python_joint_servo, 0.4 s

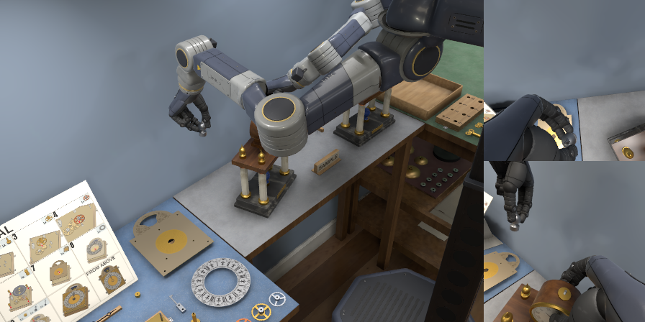R joints -2 63 -92 86 17 -66 100, 461 187 1101, 9 36 -93, 98 13 14, 39, tips 15 20 124, 24 74 125, 6 74 125, -10 42 56, -22 42 51. L joints 61 78 -81 77 74 -77 31, 539 355 1153, -30 -21 -93, -92 -21 34, 14, tips 16 -30 124, 23 -60 125, 6 -59 125, -10 -43 56, -22 -41 51. Torso joints 795. Base. Camera -210 1108 1889, 49 -60 -63, -80 -59 -7
right.servo_j([-0.043, 1.101, -1.600, 1.508, 0.295, -1.156, 1.738])
right.gripper.move(0.039)
right.move_thumb(0.015, 0.020, 0.124)
right.move_index(0.024, 0.074, 0.125)
right.move_middle(0.006, 0.074, 0.125)
right.move_ring(-0.010, 0.042, 0.056)
right.move_little(-0.022, 0.042, 0.051)
left.servo_j([1.070, 1.366, -1.420, 1.339, 1.298, -1.346, 0.539])
left.gripper.move(0.014)
left.move_thumb(0.016, -0.030, 0.124)
left.move_index(0.023, -0.060, 0.125)
left.move_middle(0.006, -0.059, 0.125)
left.move_ring(-0.010, -0.043, 0.056)
left.move_little(-0.022, -0.041, 0.051)
torso.move(0.795)
base.move(0.000, 0.000, 0.000)

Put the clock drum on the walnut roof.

right.servo_j([-0.045, 1.092, -1.596, 1.490, 0.308, -1.152, 1.731])
right.gripper.move(0.024)
right.move_thumb(0.018, 0.049, 0.116)
right.move_index(0.022, 0.060, 0.122)
right.move_middle(0.005, 0.060, 0.121)
right.move_ring(-0.011, 0.042, 0.056)
left.servo_j([1.070, 1.367, -1.420, 1.340, 1.298, -1.347, 0.540])
left.gripper.move(0.000)
left.move_thumb(0.018, -0.048, 0.119)
left.move_index(0.021, -0.049, 0.122)
left.move_middle(0.006, -0.054, 0.123)
left.move_little(-0.021, -0.041, 0.051)
